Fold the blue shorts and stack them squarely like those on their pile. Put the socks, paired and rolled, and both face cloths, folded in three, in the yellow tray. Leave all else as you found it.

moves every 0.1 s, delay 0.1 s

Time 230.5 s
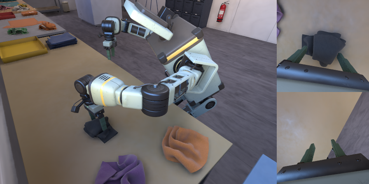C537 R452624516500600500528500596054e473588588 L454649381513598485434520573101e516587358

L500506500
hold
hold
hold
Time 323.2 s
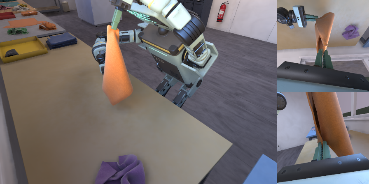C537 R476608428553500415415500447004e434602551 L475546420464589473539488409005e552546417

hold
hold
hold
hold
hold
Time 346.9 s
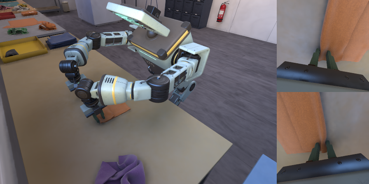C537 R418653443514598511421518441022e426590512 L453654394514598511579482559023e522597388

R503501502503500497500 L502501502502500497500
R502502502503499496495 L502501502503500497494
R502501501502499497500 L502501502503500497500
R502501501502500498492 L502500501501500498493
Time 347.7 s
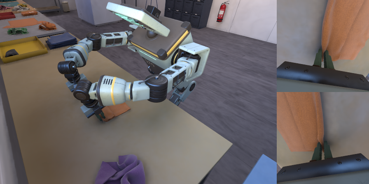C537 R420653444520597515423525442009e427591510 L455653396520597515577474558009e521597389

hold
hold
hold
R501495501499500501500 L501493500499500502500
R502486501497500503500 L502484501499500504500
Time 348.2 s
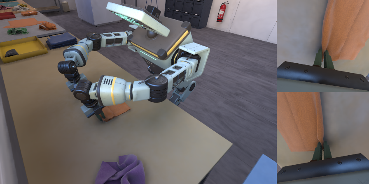C537 R420652444520597515423525442007e427591511 L455653396520597515577474558009e521597389

R502478502495500504500 L503476502498500505500
R502473502495500503500 L504472503498500505500
R503470502496500503500e499478513 L504469503498500505500
R504470503496500503500 L505469503498499505500e512482494
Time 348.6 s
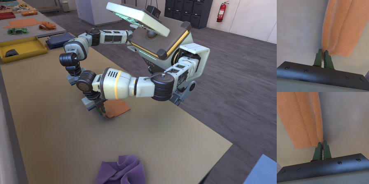C537 R421642445516598509421518441005e425585516 L456642397513598512579482559008e525592385

R504470503496500503500 L506471504498500505500e513480494
R504471504496500503500 L506471505499500505500e511482496
R506473504496500503500 L506473505499500504500e511489496
R507472505496500503500 L506472504498500504500e510489497
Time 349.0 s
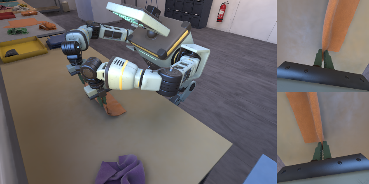C537 R422631446511599503421511440005e425576522 L459631398506599510580489559008e531585383

R507471505497500503500 L507472505498500504500e510486498
R506471505497501503500 L506471505499499504500
R505470503496500503500 L504470503499499504500
R502471502496500503500 L503472502498500504500
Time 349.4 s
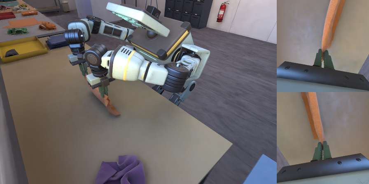C537 R425617448506600497420503440005e425569527 L461617400499600507580497560008e535579382

R500470500497500503500 L501470501498500504500
R499468499497501503500 L499469499498500504500
R498468498497501503500 L498468498498500504500
R497467498497500504500 L497467498498500504500
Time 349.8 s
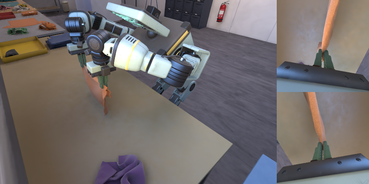C537 R426605449502600493420497440005e427563529 L462605401493600504580503560008e537573383

R497469498497500504500 L497468499497500504500
R497471498497500504500 L498470498497499504500
R498475498496500504500 L498475498498499504500
R499481499497501503500 L498481499498500504500
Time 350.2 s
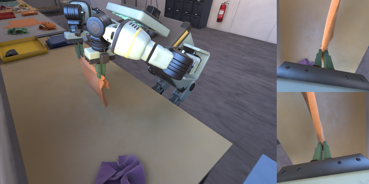C537 R424592448497599488420490441005e430558529 L460591400487599501579510561008e537567386

R499489500498501502500 L499490499
L499497500
L499500500
hold
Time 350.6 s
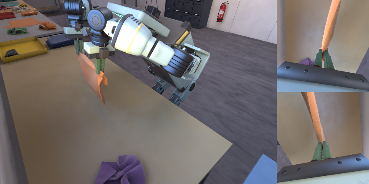C537 R424586447494599485420486442005e431556530 L460586399484599499578514560008e537565387

hold
hold
hold
hold
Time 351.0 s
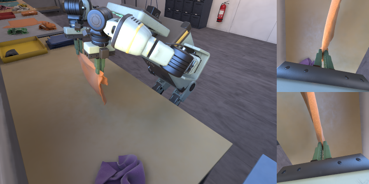C537 R424586447494599485420486442005e431556530 L460586399484599499578514560008e537565387

hold
hold
hold
hold
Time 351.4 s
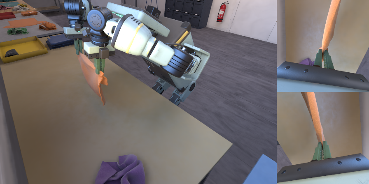C537 R424586447494599485420486442005e431556530 L460586399484599499579514560008e537565387

hold
hold
hold
hold
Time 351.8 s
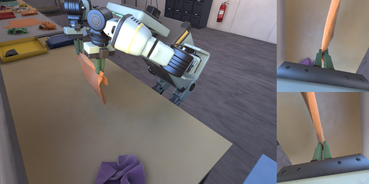C537 R424586447494599485420486442005e431556530 L460586399484599499579514560008e537565387

hold
hold
hold
hold
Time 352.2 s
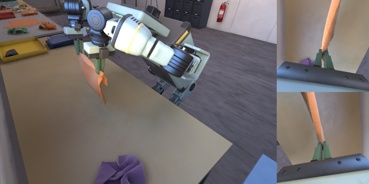C537 R424586447494599485420486442005e431556530 L460586399484599499578514560008e537565387

hold
hold
hold
hold
hold
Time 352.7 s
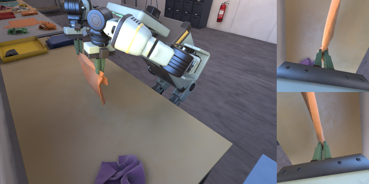C537 R424586447494599485420486442005e431556530 L460586399484599499578514560008e537565387

B500498500
B500496500
R499500500 B500495500
B500494500
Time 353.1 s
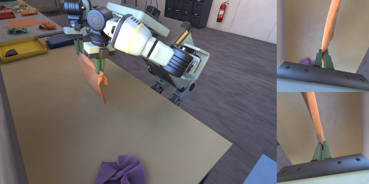C537 R424586448494599485420486442005e431556530 L459586400484599499578514560008e536565388

B501493500
B501491500
B501490500
B501488501
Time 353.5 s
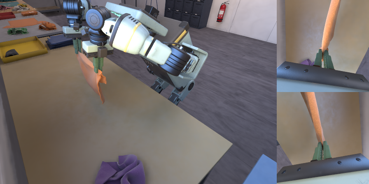C537 R421586450494599485420486442005e429556532 L457586402484599499578514560008e534565390

B501487501
B501486500
L500500500 B502485500
B502483500
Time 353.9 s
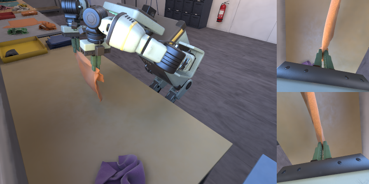C537 R418586454494599485420486442005e425556536 L454586406484599499578514561008e531565394

B502482501
B501480501
B501479500
B502478500
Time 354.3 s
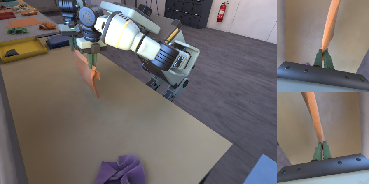C537 R413586459494599485420486442005e420556542 L449586411484599499578514561008e526565400

B503477500
B502476501
B502475501
B502474501
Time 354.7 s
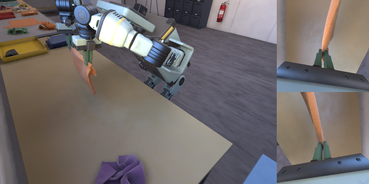C537 R406586467494599485420486441005e413556549 L442586419484599499578514561008e519565408

B503473500
B503472500
B503470501
B502469501
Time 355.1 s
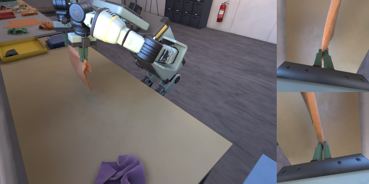C537 R398586476494599485420486441005e405556558 L434586428484599499578514561008e511565416

B502469501
B503468500
B503467500
B503466501
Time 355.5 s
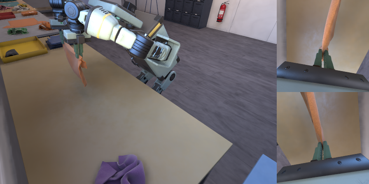C537 R390586484494599485420486441005e396556568 L426586437484599499578514561008e502565427

B503465501
B503464501
B504464501
B504464501
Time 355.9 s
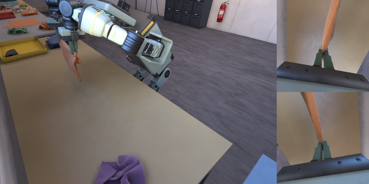C537 R379586497494599485420486441005e385556579 L415586449484599499578514561008e492565438

B503463501
B503462500
B503461500
B504461501
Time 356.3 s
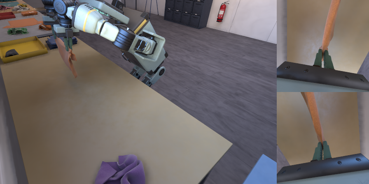C537 R368586508494599485421486441005e374556591 L404586461484599499578514561008e481565450

B504461501
B504460501
B503460501
B503459501
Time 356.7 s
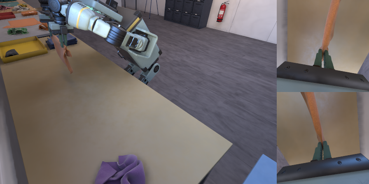C537 R356586521494599485421486441005e362556603 L393586473484599499578514562008e470565462

B504459501
B504459501
B504460501
B504459501
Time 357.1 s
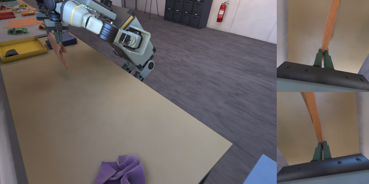C537 R344586534494599485421486440005e350556616 L381586486484599498577514562008e458565476

B503459501
B503459501
B504459500
B504459500
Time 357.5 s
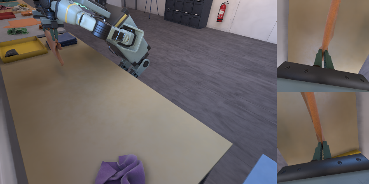C537 R333586545494599485421486440005e338556629 L370586498484599498577514562008e446565489

B504459501
B504459501
B503459501
B503460501
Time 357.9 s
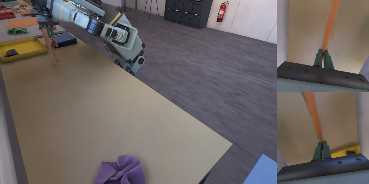C537 R321586558494599485421486440005e325556642 L358586510484599498577514562008e434565502

B504460501
R500500500 B504461501
B503461501
B503461501
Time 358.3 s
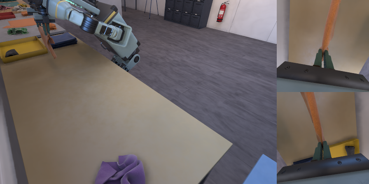C537 R309586570494599485421486440005e313556654 L346586523484599498577514562008e422565515

B503462501
B504463501
B504463500
B503464500
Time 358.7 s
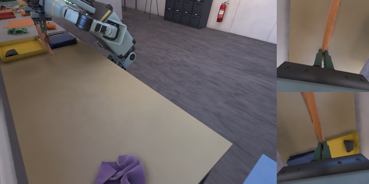C537 R296586584494599484422486440005e301556666 L334586537484599498577514563008e411565527

B503465501
B503465501
B503466501
B503467501
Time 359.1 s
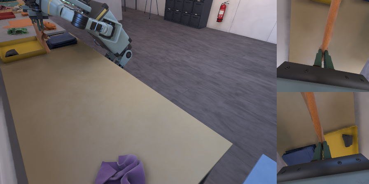C537 R286586595494599485422486439005e290556677 L323586548484599498577514563008e400565538

B503468501
B503469500
B503470500
B503470501
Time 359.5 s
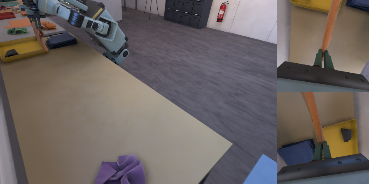C537 R276586605494599485422486439005e281556687 L313586558484599498577514563008e391565548

B502471501
B502472501
B502474500
B502475500
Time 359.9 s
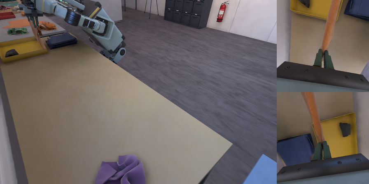C537 R267586614494599484422486439005e272556696 L305586567484599498576514563008e382565558

B502476500
B502477501
B502478501
B502479501
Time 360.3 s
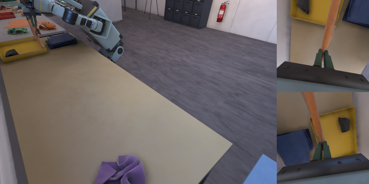C537 R260586621494599484422486439005e264556704 L297586575484599498576514563008e375565565

B502481500
B502482500
B502483500
B501485501
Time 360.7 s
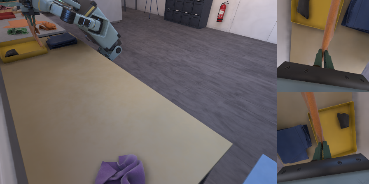C537 R254586627494599484422486439005e258556710 L291586581484599498576514563008e369565571

B501486500
B501487500
B501488500
B501490500
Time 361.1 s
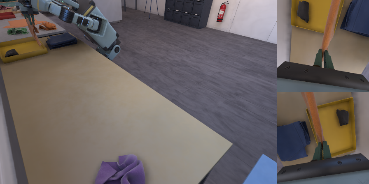C537 R250586631494599484422486439005e254556714 L288586585484599498576514563008e365565576

B501491500
B501493501
B501494501
B500495500
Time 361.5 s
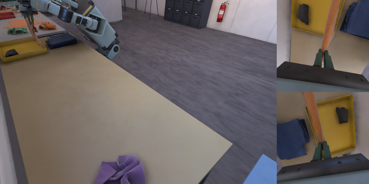C537 R247586635494599484422486439005e251556717 L284586588484599498576514563008e362565579

hold
B500498500
hold
hold
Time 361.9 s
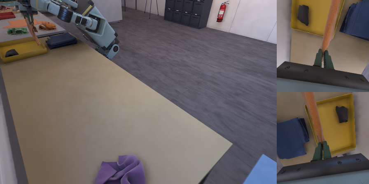C537 R246586636494599484422486439005e250556718 L284586589484599498576514563008e361565580

B500499500
B500498500
B501496500
B501495500
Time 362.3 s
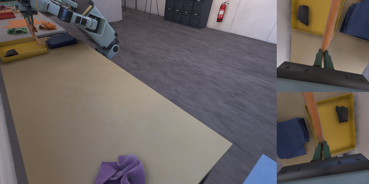C537 R245586636494599485422486439005e250556718 L283586589484599498576514563008e361565580

B500495500
B500494500
B501493500
B501493500
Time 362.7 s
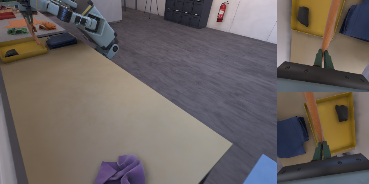C537 R244586638494599485422486439005e248556720 L282586591484599498576514563008e359565582

B501492500
B501491500
B501491500
B500491500
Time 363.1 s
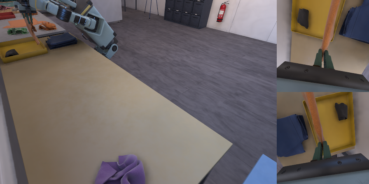C537 R241586640494599485422486439005e245556723 L279586593484599498576514563008e356565584

B500490501
B501489501
B501489500
B501489500
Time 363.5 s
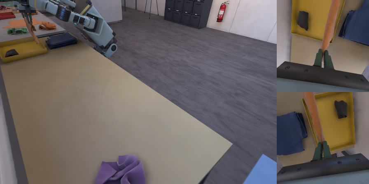C537 R239586643494599484422486439005e242556726 L277586596484599498576514564008e354565588

B501490500
B501490500
B501490500
B501489500
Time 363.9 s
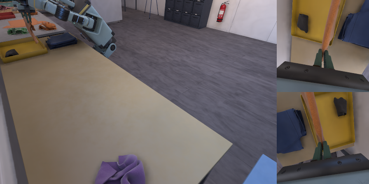C537 R235586646494599484422486439005e239556729 L273586599484599498576514564008e350565591

B501490500
B501490501
B501491501
B501491500
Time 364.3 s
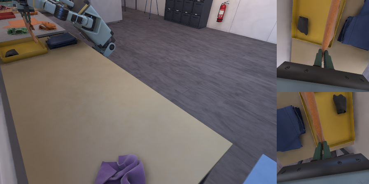C537 R232586649494599484422486439005e236556732 L270586603484599498576514564008e347565594

B501492500
B501493500
B500493500
B500494500
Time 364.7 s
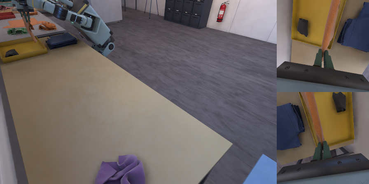C537 R229586652494599484422486439005e233556734 L267586605484599498576514564008e345565597

B500495500
B501495500
B501496500
B500497500
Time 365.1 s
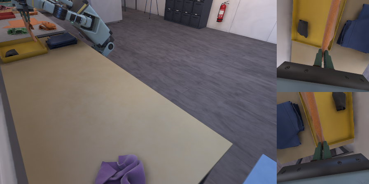C537 R228586654494599484422486439005e232556736 L266586607484599498576514564008e343565598

hold
hold
hold
hold
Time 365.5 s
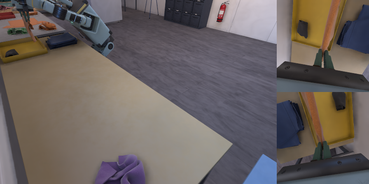C537 R227586654494599484422486439005e231556737 L265586608484599498576514564008e343565599

hold
hold
hold
hold
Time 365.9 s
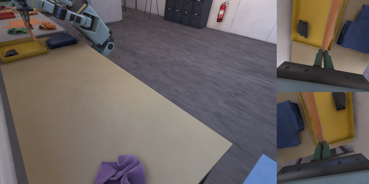C537 R227586654494599484422486439005e231556737 L265586608484599498576514564008e343565599

hold
hold
hold
hold
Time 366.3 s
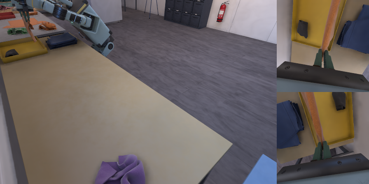C537 R227586654494599484422486439005e231556737 L265586608484599498576514564008e343565599

hold
hold
hold
hold
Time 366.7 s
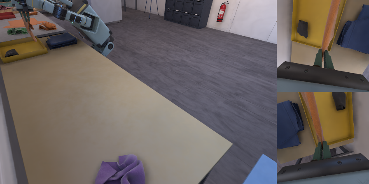C537 R227586654494599484422486439005e231556737 L265586608484599498576514564008e343565599

hold
hold
hold
hold
